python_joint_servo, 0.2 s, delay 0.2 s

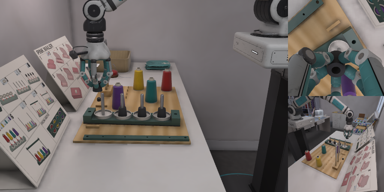R joints -10 54 69 0 56 102, 721 123 174, 1 0 -100, -3 -100 0, 24, tips 0 -20 146, 19 -6 147, 12 16 146, -12 16 147, -19 -6 146. Torso joints 729. Base. Camera 562 1058 471, -1 -94 -35, -100 1 1
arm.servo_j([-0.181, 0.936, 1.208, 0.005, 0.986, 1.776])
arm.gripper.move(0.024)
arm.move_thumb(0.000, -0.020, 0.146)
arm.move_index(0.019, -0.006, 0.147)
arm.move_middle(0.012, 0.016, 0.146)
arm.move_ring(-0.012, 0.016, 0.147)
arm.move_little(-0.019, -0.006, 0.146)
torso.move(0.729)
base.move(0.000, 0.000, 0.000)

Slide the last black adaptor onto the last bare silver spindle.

arm.servo_j([-0.139, 0.921, 1.279, 0.004, 0.941, 1.726])
arm.gripper.move(0.009)
arm.move_thumb(0.000, -0.010, 0.141)
arm.move_index(0.003, -0.001, 0.138)
arm.move_middle(0.003, 0.004, 0.138)
arm.move_ring(-0.001, 0.002, 0.138)
arm.move_little(-0.004, -0.001, 0.138)
